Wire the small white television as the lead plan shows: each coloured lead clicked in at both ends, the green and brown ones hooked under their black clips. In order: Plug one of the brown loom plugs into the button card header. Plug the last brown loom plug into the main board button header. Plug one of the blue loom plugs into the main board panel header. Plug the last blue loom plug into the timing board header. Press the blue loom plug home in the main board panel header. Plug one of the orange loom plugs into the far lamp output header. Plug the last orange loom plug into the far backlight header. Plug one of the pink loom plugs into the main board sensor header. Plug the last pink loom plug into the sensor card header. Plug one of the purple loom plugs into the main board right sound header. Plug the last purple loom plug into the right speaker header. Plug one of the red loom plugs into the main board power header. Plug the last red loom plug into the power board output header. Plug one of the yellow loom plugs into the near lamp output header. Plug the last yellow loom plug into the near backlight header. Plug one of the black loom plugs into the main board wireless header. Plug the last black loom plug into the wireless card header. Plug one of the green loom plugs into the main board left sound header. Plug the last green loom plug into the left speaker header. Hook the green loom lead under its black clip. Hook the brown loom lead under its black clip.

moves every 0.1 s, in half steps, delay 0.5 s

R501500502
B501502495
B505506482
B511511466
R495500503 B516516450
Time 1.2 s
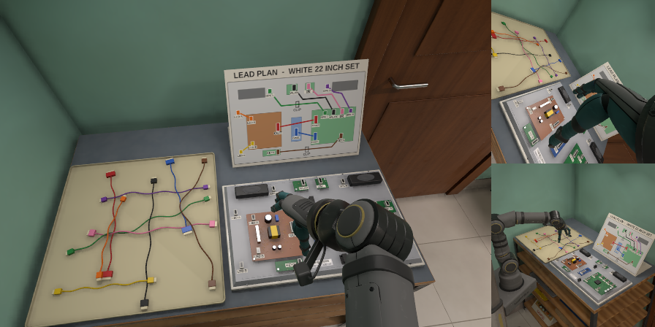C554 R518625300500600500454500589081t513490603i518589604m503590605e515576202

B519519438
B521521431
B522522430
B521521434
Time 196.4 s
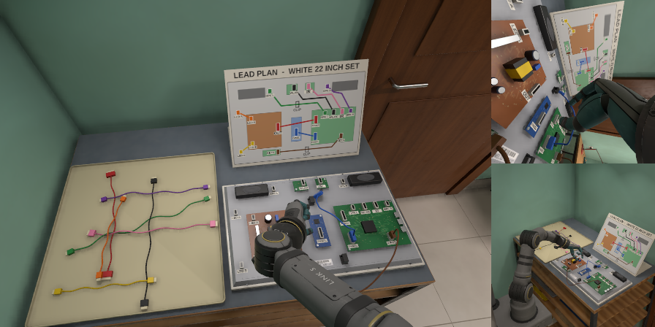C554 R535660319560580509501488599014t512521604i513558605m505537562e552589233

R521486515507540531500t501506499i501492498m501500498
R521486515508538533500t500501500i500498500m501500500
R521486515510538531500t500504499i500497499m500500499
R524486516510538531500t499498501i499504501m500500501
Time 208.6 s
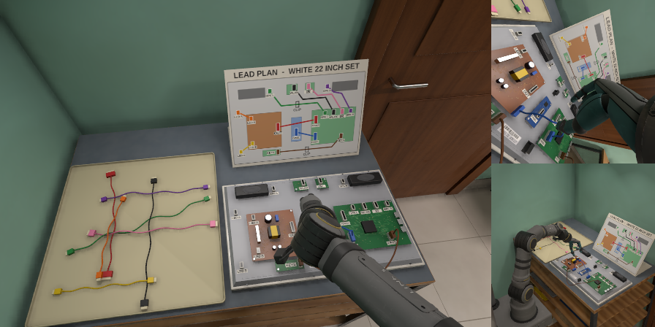C554 R536649314538592504489500599032t513509605i513570606m506536562e565582223

R497560499497498514500
R504554500
R510546501500500504500
R513542502
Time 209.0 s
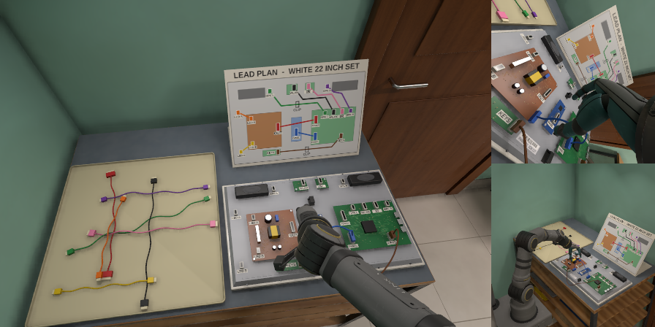C554 R534660313528596503489500599040t513503605i513575606m506536562e564582224

R508528502
R506516501
hold
hold
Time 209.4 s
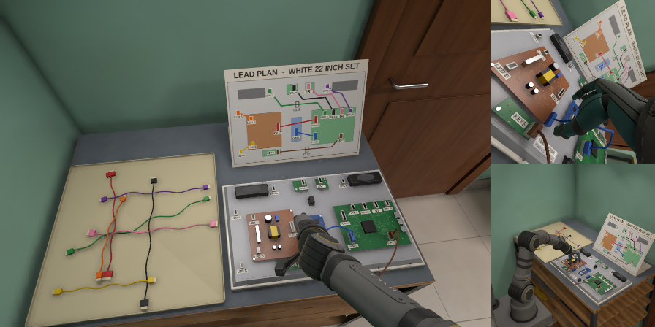C554 R533670313521598502489501599040t513503605i513575606m506536562e563583227

hold
hold
hold
hold
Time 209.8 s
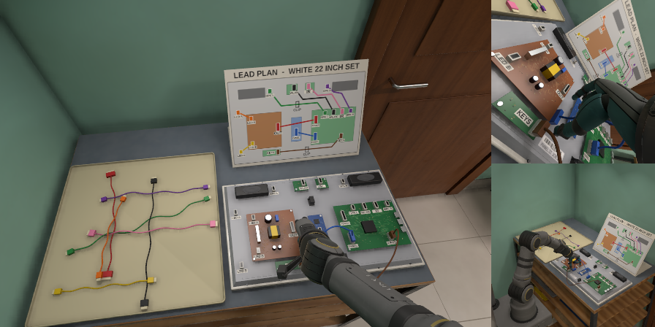C554 R534675313521598502489500599040t513503605i513575606m506536562e562584229

R500508500
R500516500
R499522503
R500520504
R500514512
R499506517
R499502522
R499500524
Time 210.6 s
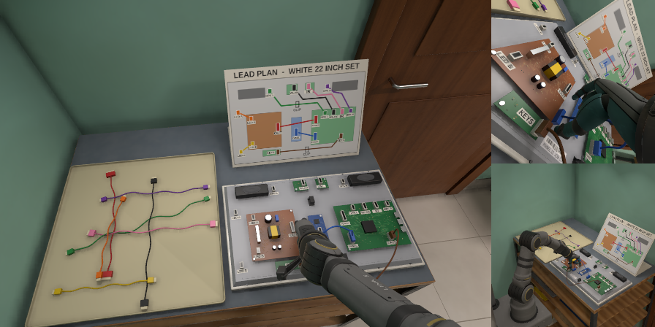C554 R534676313521598502489500599040t513503605i513575606m506536562e562585229

R499498524
R499498522
R498492513501500497500
R498488504500500493500
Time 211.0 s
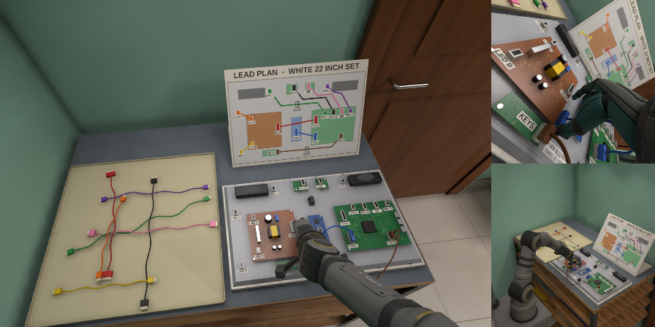C554 R534678314521598502489500599040t513503605i513575606m506536562e560586231

R493486497503500482500
R489490493504500469500
R486492492505500459500
R484492493506500456500
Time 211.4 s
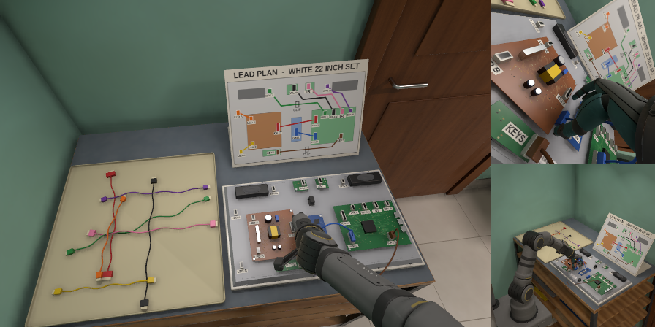C554 R534678318521598502489500599040t513503605i513575606m506536562e560587234

R484492493505500455500
R484494493506500456500
R488496496504500469500
hold
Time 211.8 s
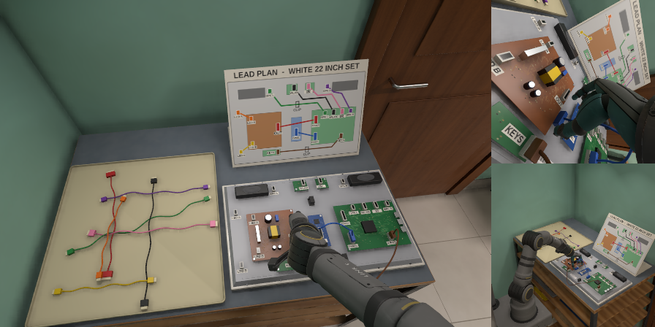C554 R532676318535594504489500599040t513503605i513575606m506536562e557588234

R500498500
hold
hold
hold
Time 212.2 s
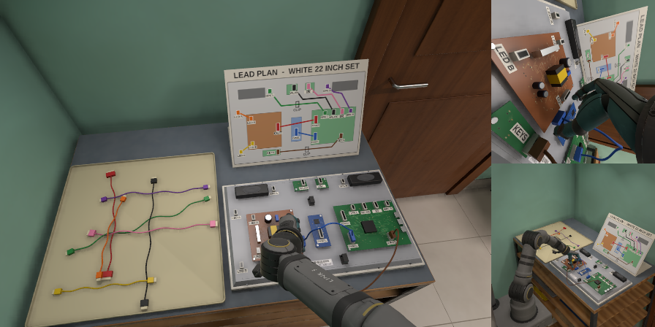C554 R531675317554584506489500599040t513503605i513575606m506536562e552591236

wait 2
R503500493501510497500t500505500i500496500
R506500487501518497500t500511500i500490500
R504500488501516497500t500511500i500489500
Rt500502500i500498500
Rt500507499i500494499m500500498
R502500499t500501500i500498500m499500500
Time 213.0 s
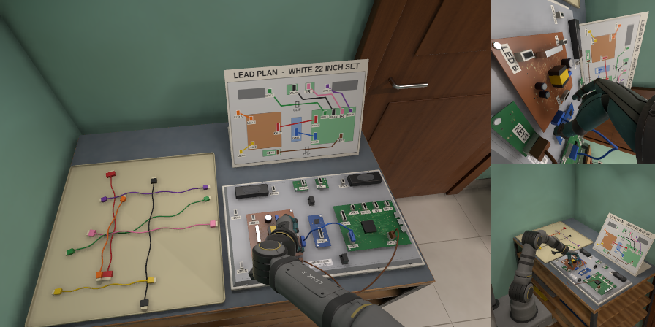C554 R530675316558581507489500599040t513503605i513575606m506536562e549592236

Rt500502500
Rt500502500i500496500m500500501
Rt500501500i500499500
hold
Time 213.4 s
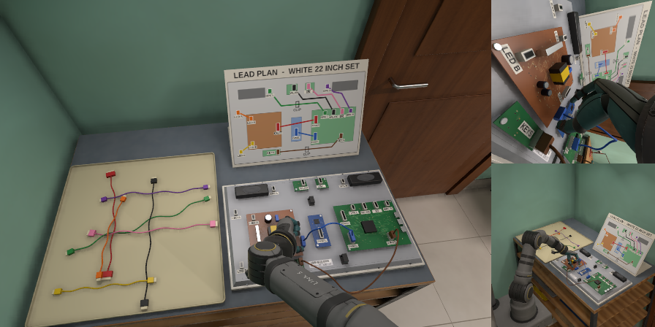C554 R531675315560580502497499600027t513512605i513567606m506536562e548593237

Ri500502500
hold
hold
R508508502
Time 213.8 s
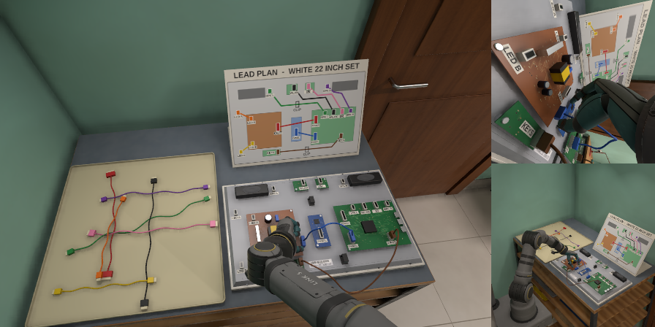C554 R531675314560580502497499600022t513515605i513563606m505536562e548593237

R514516503499502498500
R517520504
R513516502
R510512501
R510510501
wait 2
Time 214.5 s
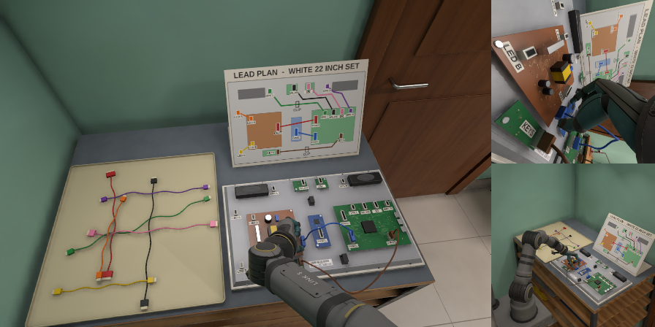C554 R532676315560580502497500600022t513516605i513564605m505536562e548593237

hold
hold
Rt500505500i500495500
hold
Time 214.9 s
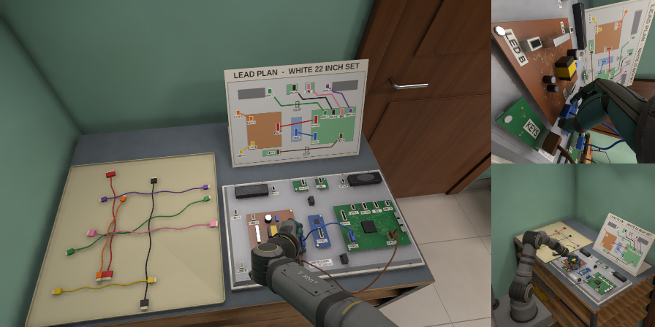C554 R533678315560580501498500600022t513516605i513564605m505536562e548594238

Rt500505500i500495500
Rt500504500i500495500
Rt500504500i500495500
Rt500501500i500499500
Rt500504499i500495499
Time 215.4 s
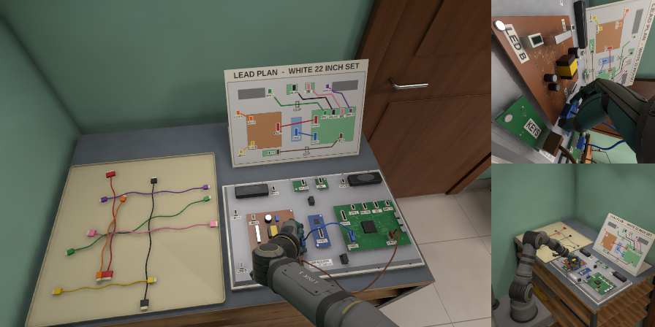C554 R534679315560580501498500600017t513519605i513561605m505536562e548594238

Rt500508498i501491498m500500498
Rt501511497i502489497m500500497
hold
Rt501512497i502488497m500500497
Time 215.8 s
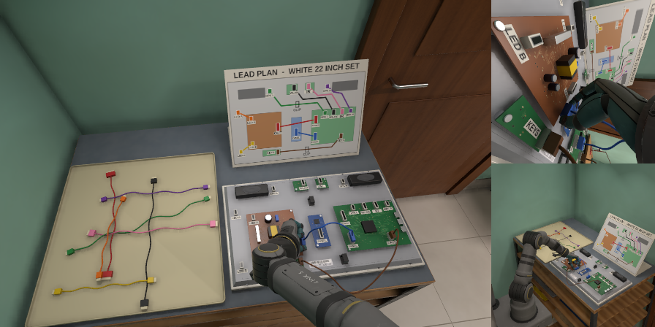C554 R534679315560580501498500600013t513521605i513558606m505536562e548594238

Ri501488497m500500497
hold
Rm500500497
hold
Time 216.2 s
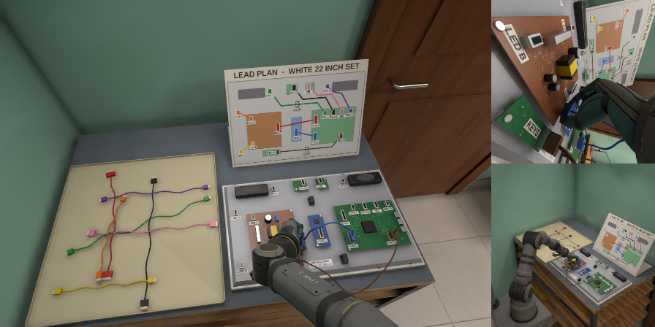C554 R534679315560580501498500600012t513522604i513557605m506536560e548594238

hold
R502490499m500500498
R502480499
R503464501
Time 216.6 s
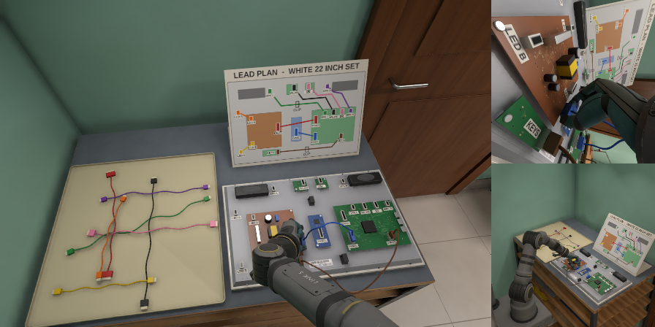C554 R534679315560580501498500600012t513522604i513556605m506536557e548594238

R501456502
R501464502m500501499
hold
hold
hold
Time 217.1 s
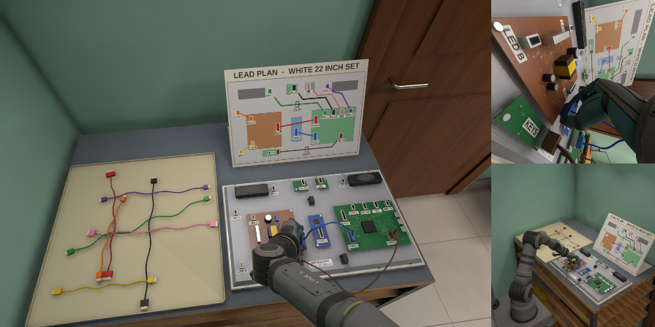C554 R534677315560580501498500600012t513522604i513556605m506536554e548593237

hold
hold
hold
hold
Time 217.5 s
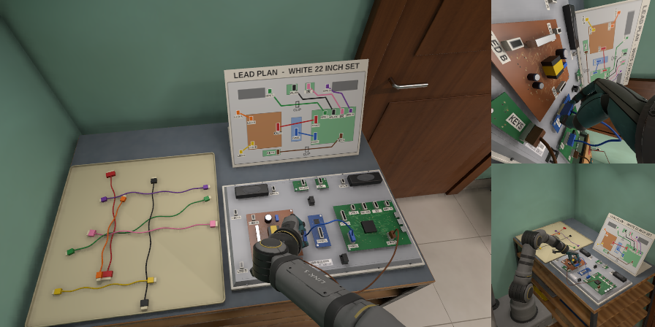C554 R534672315560580501498500600012t513522604i513556605m506537553e550591236

R538486516501490497500t501513497i501487497
R570478530501482494500i502487496
R579484533501480494500t501514496
R562502525501486494500
R534518514501492497500
R516526507
R507520503
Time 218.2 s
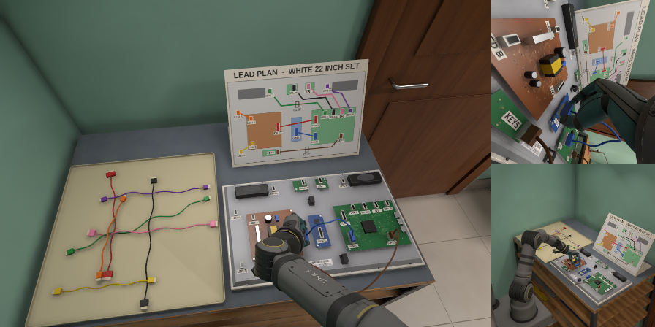C554 R536671316561579503495500600012t513522604i512556606m506537553e550591235

hold
hold
hold
hold
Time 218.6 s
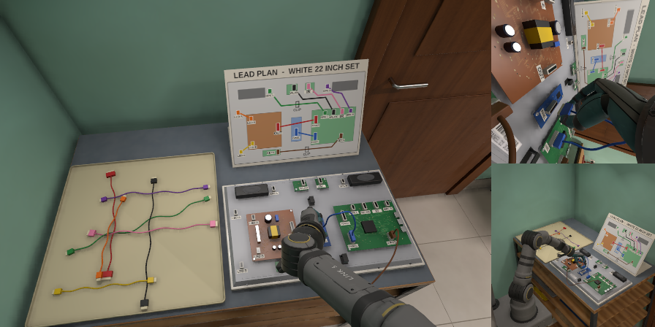C554 R546672320563578508487499599012t513522604i513557605m506537553e555589235

hold
hold
Rt502518495i502482494
Rt502519494i502481493
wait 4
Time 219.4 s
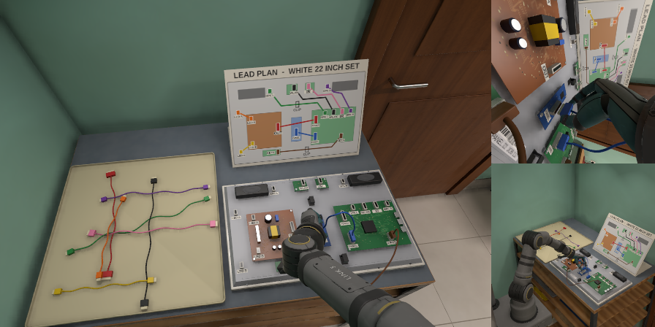C554 R546673320563578509487499599012t513522604i513557605m506537553e554589235

hold
hold
Rt502524491i504477491
Rt503525491i505476491
hold
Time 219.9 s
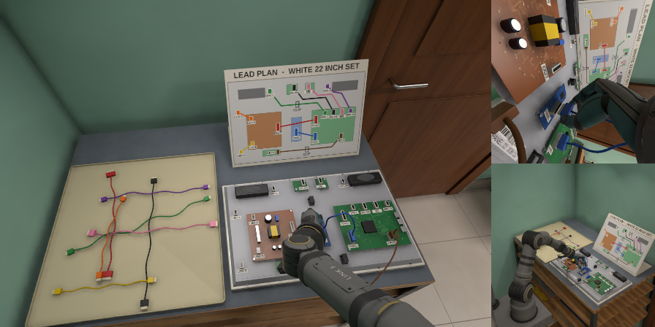C554 R546673320563578509487499599012t513522604i512556605m506537553e554589235

hold
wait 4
R500502500500500504500
R500504500500500507500
Rt501525490i504475490
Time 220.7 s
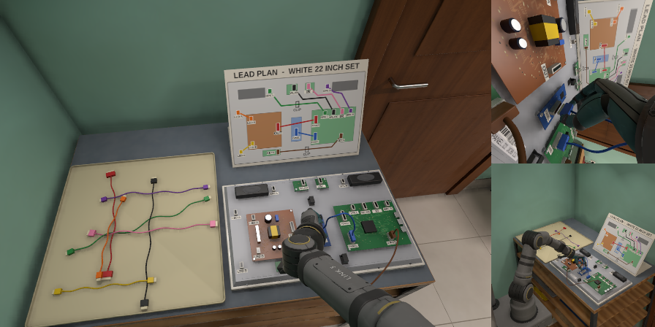C554 R546673320563578509487499599011t513523604i513556605m506537553e554589235

hold
R503502501
R503504501t504524491
R503506501500502500500
R502508499t509523491
